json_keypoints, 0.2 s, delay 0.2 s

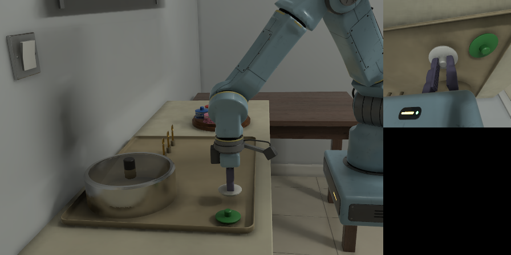R 446 281 51, 0 1 -100, -11 99 1, 15. Base. Camera 369 1107 457, 18 -94 -30, -98 -18 -5
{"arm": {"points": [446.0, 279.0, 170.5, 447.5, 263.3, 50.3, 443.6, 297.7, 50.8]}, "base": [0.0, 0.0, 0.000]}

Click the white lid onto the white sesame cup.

{"arm": {"points": [456.9, 195.7, 207.0, 457.6, 187.3, 86.9, 455.3, 207.1, 87.2]}, "base": [0.1, -0.2, 0.000]}
